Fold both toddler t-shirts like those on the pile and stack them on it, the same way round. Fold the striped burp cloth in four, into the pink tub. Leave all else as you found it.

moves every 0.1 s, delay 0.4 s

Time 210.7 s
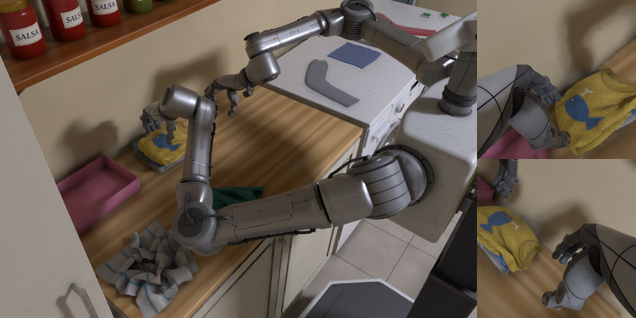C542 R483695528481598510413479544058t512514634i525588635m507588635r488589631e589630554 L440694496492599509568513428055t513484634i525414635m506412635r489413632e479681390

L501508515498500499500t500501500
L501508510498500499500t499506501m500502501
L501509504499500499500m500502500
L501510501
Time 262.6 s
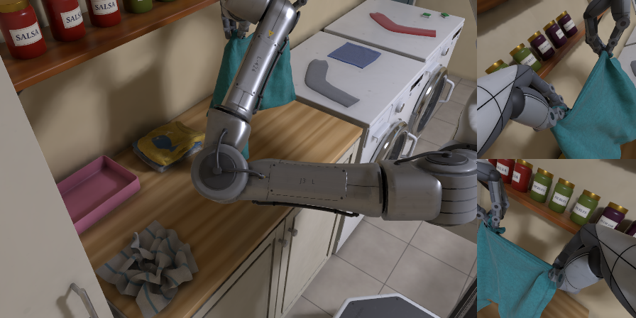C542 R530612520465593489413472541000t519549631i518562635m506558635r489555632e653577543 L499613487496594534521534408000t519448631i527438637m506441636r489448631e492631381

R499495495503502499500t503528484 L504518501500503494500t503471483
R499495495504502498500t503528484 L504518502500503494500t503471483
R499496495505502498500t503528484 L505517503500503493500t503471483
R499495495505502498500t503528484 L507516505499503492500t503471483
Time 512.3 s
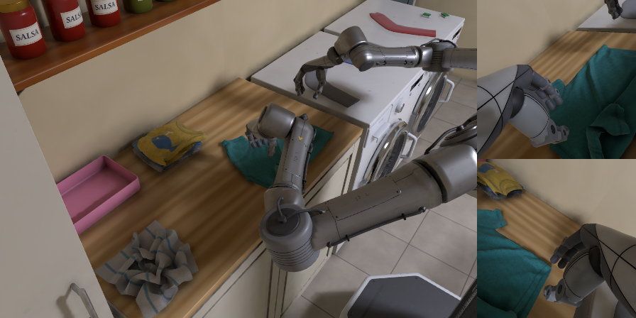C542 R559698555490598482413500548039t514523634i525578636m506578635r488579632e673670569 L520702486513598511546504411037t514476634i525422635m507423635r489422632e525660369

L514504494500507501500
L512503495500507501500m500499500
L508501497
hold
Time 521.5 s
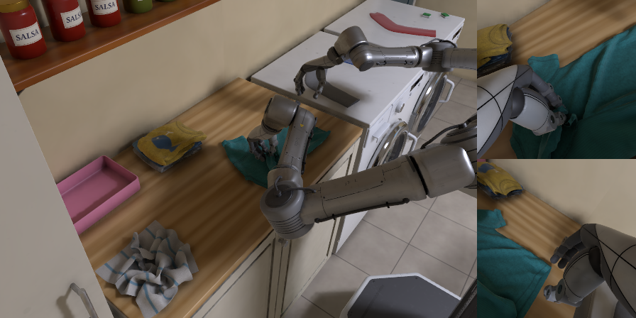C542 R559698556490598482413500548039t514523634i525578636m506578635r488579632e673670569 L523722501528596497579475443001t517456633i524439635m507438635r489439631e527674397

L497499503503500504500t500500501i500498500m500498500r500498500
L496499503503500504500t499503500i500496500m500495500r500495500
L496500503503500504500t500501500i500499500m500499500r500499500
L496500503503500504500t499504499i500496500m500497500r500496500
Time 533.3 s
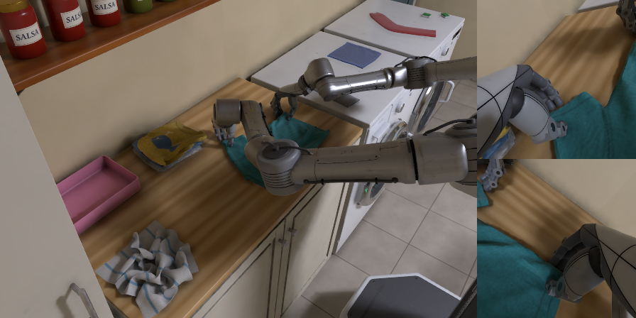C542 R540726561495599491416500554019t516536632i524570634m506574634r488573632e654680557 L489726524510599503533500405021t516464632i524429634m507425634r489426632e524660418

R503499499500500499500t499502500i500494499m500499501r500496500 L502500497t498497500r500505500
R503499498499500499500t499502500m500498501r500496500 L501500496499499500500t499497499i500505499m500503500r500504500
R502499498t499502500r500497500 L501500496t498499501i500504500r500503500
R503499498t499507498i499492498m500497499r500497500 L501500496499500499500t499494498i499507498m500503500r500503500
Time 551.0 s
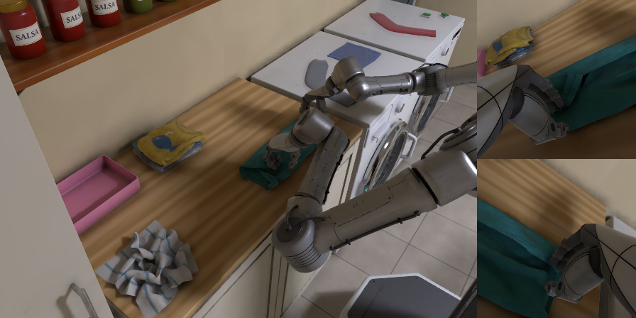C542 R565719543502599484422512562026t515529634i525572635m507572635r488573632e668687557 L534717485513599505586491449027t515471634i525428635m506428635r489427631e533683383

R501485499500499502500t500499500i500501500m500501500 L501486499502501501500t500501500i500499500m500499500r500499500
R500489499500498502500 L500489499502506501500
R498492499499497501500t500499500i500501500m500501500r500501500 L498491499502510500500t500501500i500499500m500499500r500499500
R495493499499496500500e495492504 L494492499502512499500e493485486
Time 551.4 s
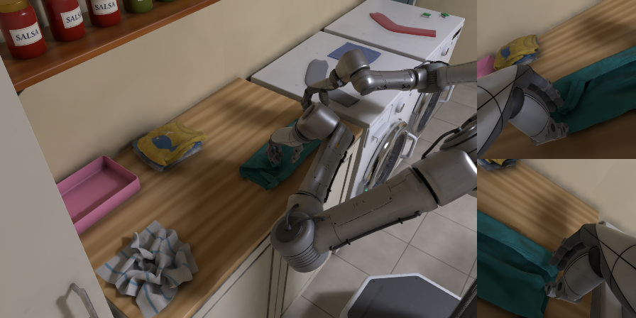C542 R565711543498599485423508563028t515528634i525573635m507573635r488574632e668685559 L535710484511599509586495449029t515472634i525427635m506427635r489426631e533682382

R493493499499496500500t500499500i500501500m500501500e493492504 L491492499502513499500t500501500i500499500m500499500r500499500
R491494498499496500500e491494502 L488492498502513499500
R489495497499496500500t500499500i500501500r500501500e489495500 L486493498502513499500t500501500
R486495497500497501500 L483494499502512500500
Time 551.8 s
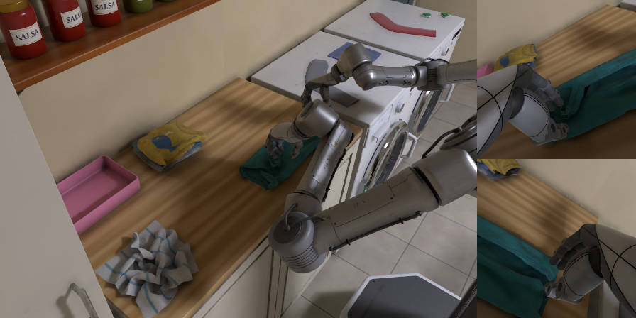C542 R564707543497599484420507560030t515527634i525574635m507574635r488575632e668684560 L534705484511599511580497441031t515472634i525426635m506426635r489425631e531679379

R484495497500497501500t500499500m500501500 L481494499502512500500t500501500i500499500m500499500r500499500
R483496497499496500500t500499500 L479495499502513499500
R482496497499496500500t500499500i500501500r500501500 L477495499502513499500t500501500
R481498497499496501500 L476497500502512499500
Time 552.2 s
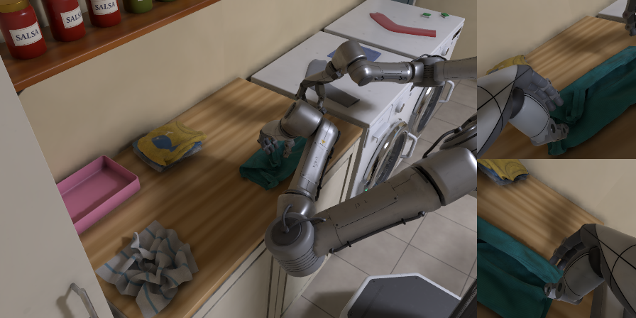C542 R559705542498598482417508555032t515527634i525575635m507575635r488576632e664681561 L529702483515598510567498426032t515473634i525425635m506425635r489424632e528672373

R481498497499497501500 L477498500502511500500
R489498499 L486497500501507500500
R497498499500499501500 L496497500
hold
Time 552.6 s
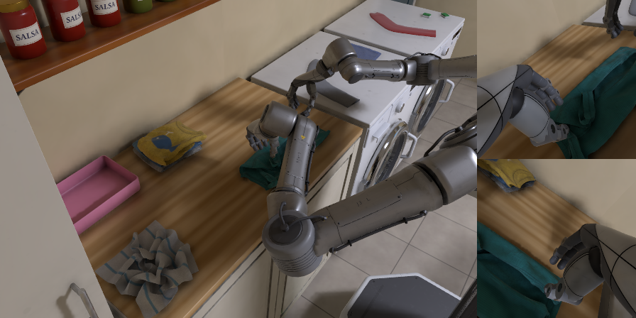C542 R551703541499598481414509550034t515526634i525576635m507576635r488577632e657678560 L519701483518598509552499414034t515474634i525424635m506424635r489423632e526664368

hold
hold
hold
R501500501 L501500500
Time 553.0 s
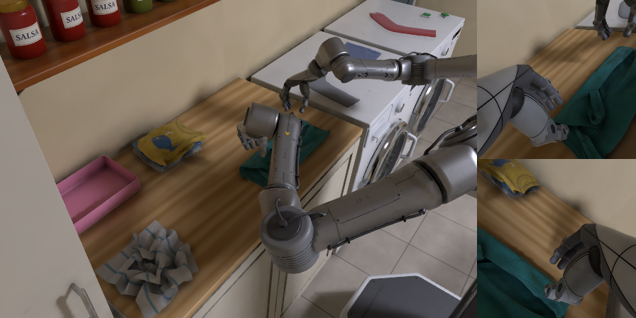C542 R547703540499598481413509548034t514526634i525576635m507576635r488577632e653677558 L513701483519598509544500410034t514474634i525424635m506424635r489423632e525660367

L502500500
hold
hold
hold
R490499485500497498500t500498500i500502500m500502500r500502500 L493498495500505501500t500501500i500499500m500499500r500499500
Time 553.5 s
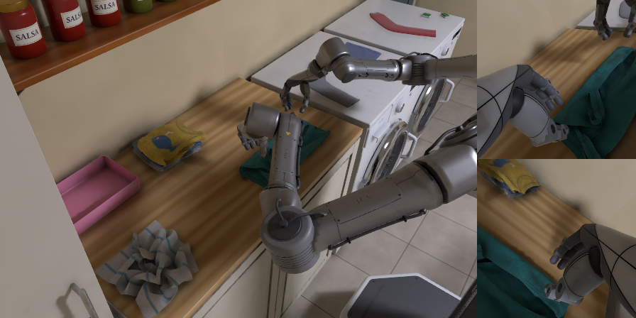C542 R547703540499598481413508548034t514526634i525576635m507576635r488577632e653677558 L514701483519598509544500410034t514474634i525424635m506424635r489423632e525660367

R479499470500494496500i500501500 L484497490500510502500t500502500
R474499464500492496500t499496500i500503500m500504500r500503500 L479496486500511502500i500499500m500499500
R475499466500492496500t500498500i500501500m500501500r500501500 L481496486500511502500i500499500m500499500r500499500
R478500468499492497500t499496500i500504500m500504500r500503500 L482496488500512502500
R481499470499492497500t500499500i500501500m500501500r500501500 L483497489500512502500t500501500i500499500m500499500r500499500
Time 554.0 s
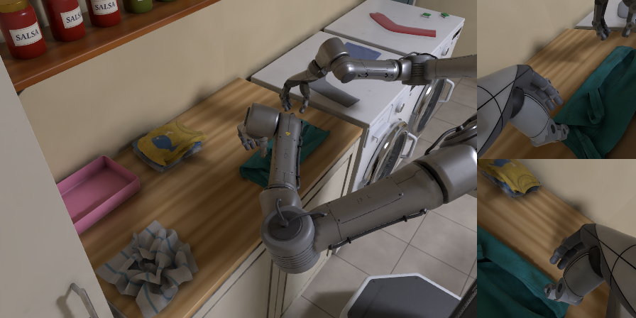C542 R545703538500598480412509546035t514525634i525577635m507576635r488577632e651677557 L513701483518598508542500409034t514474634i525424635m506424635r489423632e525659367

R483500472499492497500t499496500i500504500m500504500r500504500 L484496489500511502500
R483500474500493497500t500499500i500501500m500501500r500501500e474488485 L485496489500511503500t500501500i500499500m500499500r500499500
R484500475500493497500t499496500i500504500m500504500r500504500 L485497490500511503500
R487500477500492496500t500499500i500501500m500501500r500501500 L486498491500512502500t500501500i500499500m500499500r500499500
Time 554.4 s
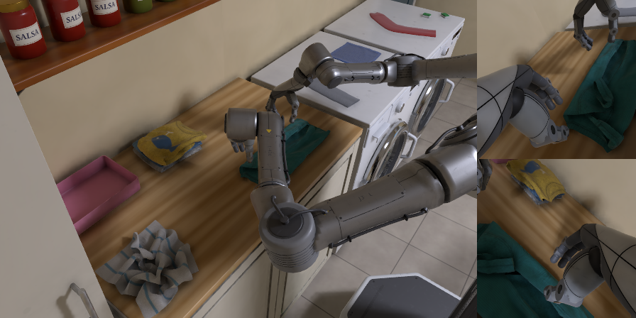C542 R534704523509598481408515535041t514522634i525579635m507580635r488580632e636674550 L504700477517598505525501403037t514476634i525423635m506422635r489422632e524653364

R489500480499492496500t499496500i500504500m500504500r500504500 L488498493499512502500
R490500482499493497500t500499500i500501500m500501500r500501500 L490497494499511502500t500501500i500499500m500499500r500499500
R492501484499493497500t499496500i500504500m500504500r500504500 L492497495499511502500t500501500
R494501485499492497500t500499500i500501500m500501500r500501500 L494498496500512502500t500501500i500499500m500499500r500499500
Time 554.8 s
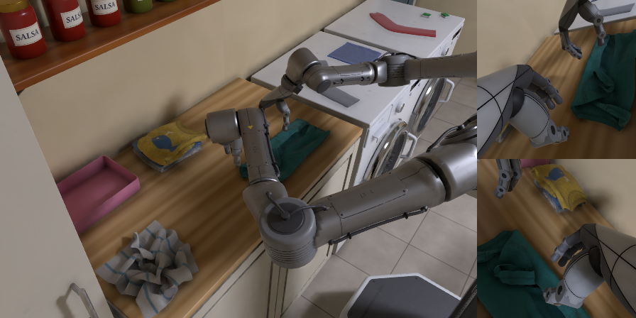C542 R527704512517597481405521525047t513519634i525583635m507583635r488583632e625669544 L496699472514599503508502400039t514477634i525422635m506421635r489421632e523650364

R496501487500492497500t499496500i500504500m500504500r501504500 L495498498500512503500
R498501490500492497500t500499500i500501500m500501500r501501500 L497498499499510503500
R500502492499492497500t499496500i500504500m500504500r500504500 L499499500499508502500
R501502495499493497500t499495500i500505500m500505500r500505500 L500499501500506501500
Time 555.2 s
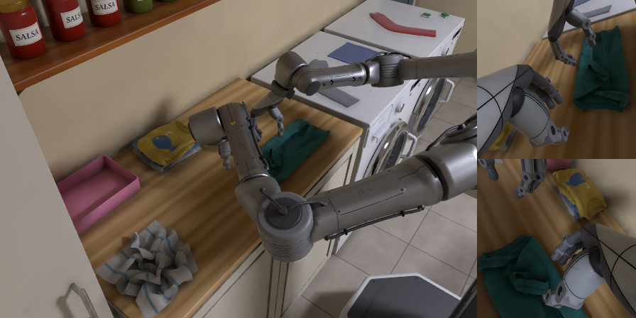C542 R522705504525595483405527513053t513516634i525586636m507586635r488586632e618666537 L491699469512599500491501400041t514478634i525421635m506420635r489420632e522649367

R504506496500496498500t499495500 L501499501501504501500
R506510498 L500499501500503501500
R507514500 L501499501500503501500
R507517501 L501499502500504501500
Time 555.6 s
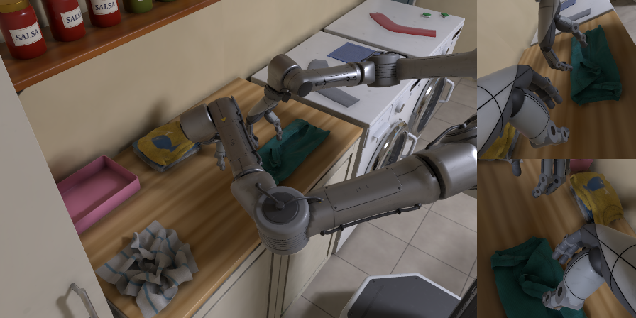C542 R521706499532594486405532501059t512513634i525589636m507589635r489589632e613663533 L489698468508600498476500403042t514478634i525420635m506420636r489419632e521649370

R508515501 L501500501500504501500
R510512501 L501500501500504501500
R512506500 L501500502501504501500
R514503500 L502500502501503500500
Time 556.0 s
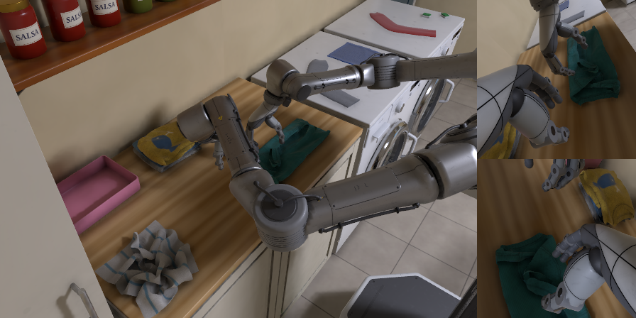C542 R522710498534593487406534498068t512509634i525593636m507594635r489594632e614665532 L488698469507600498470501405042t514478634i525420635m506420636r489419632e521649372

R516501501 L502500502500503500500
R518500501 L501500502500504501500
R519500500 L502500502500504501500
R519499500 L502500502500504501500
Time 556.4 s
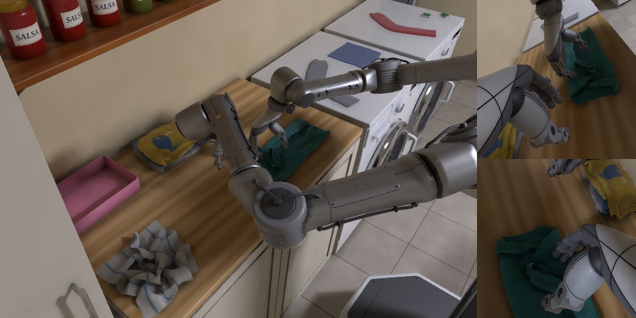C542 R526716498534593487406534498068t512509634i525593636m507594635r489594632e617669534 L488699469506600499464501407042t514478634i525420635m506420636r489419632e520650374

R519500500 L502500502501504501500
R519500501 L503501503501504501500
R520501501e511503510 L503501503500503501500
R521501501 L503501503500503501500e499499507
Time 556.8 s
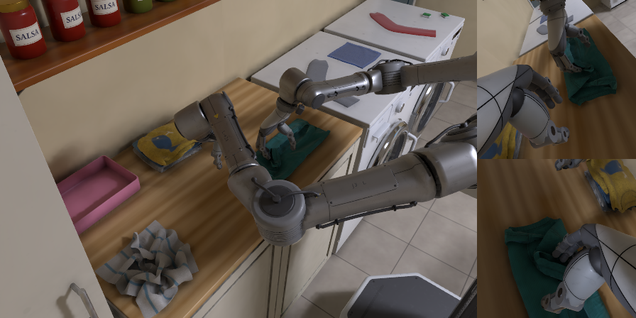C542 R533717499533593487406533498068t512509634i525593636m507594635r489594632e622672538 L488700470505600499459501409042t514478634i525420635m506420636r489419632e520651376

R520501500 L504501504500504501500
R519501500 L504501504500504501500
R515501499 L505502504501504501500
R511499499t500501500i500499500m500498500r500499500 L505502504501504501500
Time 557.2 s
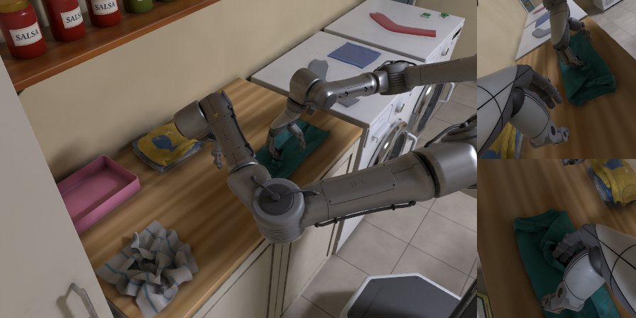C542 R540717499533593487406533498068t512509634i525593636m507594635r489594632e628675542 L488700471504600499454501411042t514478634i525420635m506420636r489419632e520651378

R507496498501496501500t500504500i499498500m500499500r500496500 L505502505500504501500
R505493498501493503500t500501500i500499500r500499500 L505502505500503501500
R504488498501492504500t500502500i500499500m500499500r500497500 L506502506500503501500
R504483498502491504500t500509500i500495500m500496500r500495500 L507503506500504501500
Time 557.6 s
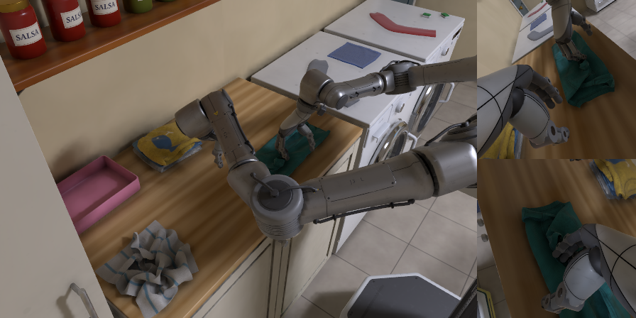C542 R548718499533593487406533498068t512509634i525593636m507594635r489594632e634677546 L489702473503600499449501414042t514478634i525420635m506420636r489419632e520651380

R503480499502491504500t500502500i500497500m500497500r500498500 L507503507501504501500
R502479499501492504500t500506500i500496500m500497500 L507502506501504501500
R502486499t500497500i500501500 L505501504
Ri500501500
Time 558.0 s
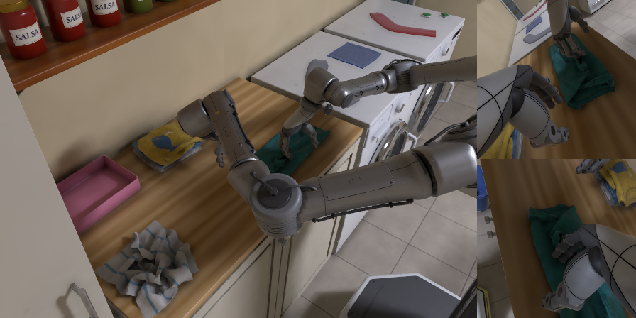C542 R550715498531595491405530491065t512511634i525592636m507592635r489591632e635677547 L491703475501600500444501417042t514478634i525420635m506420636r489419632e520652382

R501499500500500500500i500501500
R501499500
hold
hold
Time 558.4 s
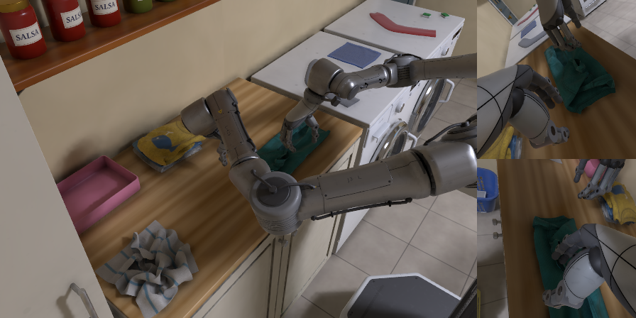C542 R550708498527596496405525481056t513516634i525588636m507589635r489589632e635673550 L493705478500600500440501420042t514478634i525420635m506420636r489419632e520653385

L502498500
R502499500
L502498499
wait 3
R493499492500495502500t500501500i500499500 L504499504
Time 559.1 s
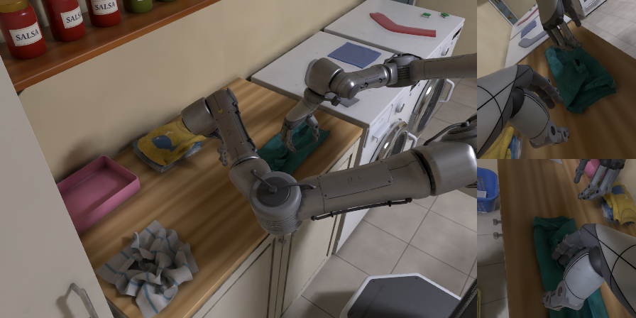C542 R550708498527596496405526481059t512513634i525589636m507588635r489589632e635673550 L493705478500600500440501420042t514478634i525420635m506420636r489419632e520653385

R484499483500491503500m500499500r500499500 L508499507
R480499479499490504500t500504500i500498500m500498500 L509500508
R481500479499490505500t500501500 L508501507500501500500
R483501480499489505500t500503500i500498500r500499500 L509501508
R484500482499489504500t500501500r500498500 L509502507t500501500r500499500
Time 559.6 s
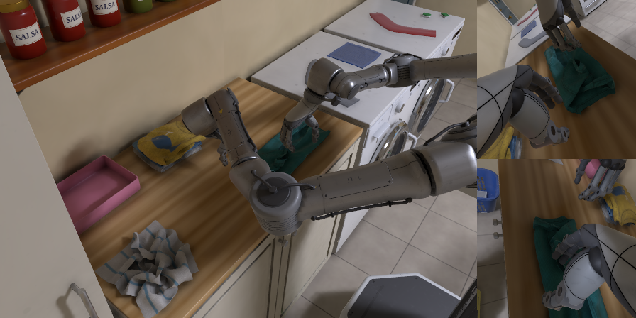C542 R549708497526597496405524479059t512513634i525589636m507588635r489589632e634673549 L493704478500600500440501420042t514478634i525420635m506420636r489419632e520654385

R485500483499490505500 L508502507
R485501483499490505500 L507503506500501500500
R486502485499490505500i500499500m500499500 L507503506
R488502486499490505500t500501500m500498500r500499500 L507504505
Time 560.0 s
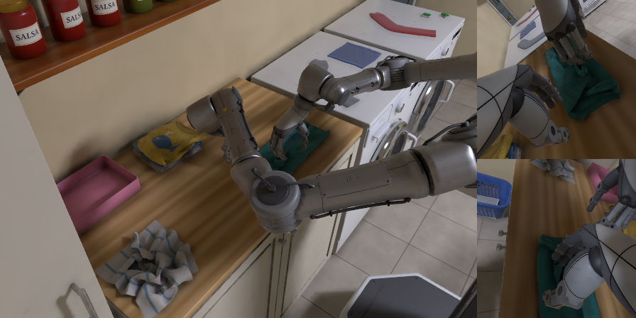C542 R540708488521598499409519464055t513515634i525587636m507587636r489588632e626672543 L496705482500600500440501420042t514478634i525420635m506420636r489419632e520655387

R489502487499490504500t500504500i500497500 L507504505
R490502488499490504500t500501500i500499500r500498500 L506504504
R492502490499490505500t500503500i500498500m500498500 L505505504500501500500
R493503491499490505500t500500499i500499500m500499500 L505505504t500501500i500499500m500499500
